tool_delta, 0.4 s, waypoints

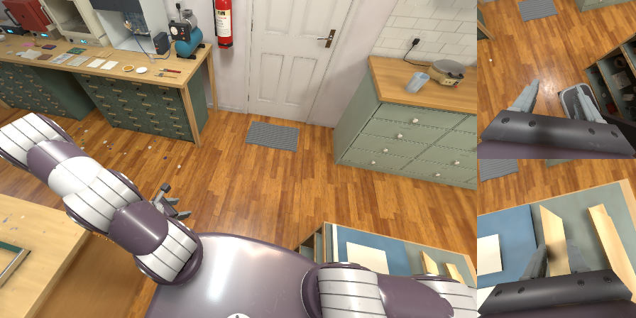R 754 850 56, 15 86 48, 96 -1 -29, 39. L -225 711 282, 38 82 42, 73 1 -68, 66. Base. Camera 924, 0 81 59, 100 0 0

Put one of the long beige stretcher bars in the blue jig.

R517363465501500498490 L499499500500500500500
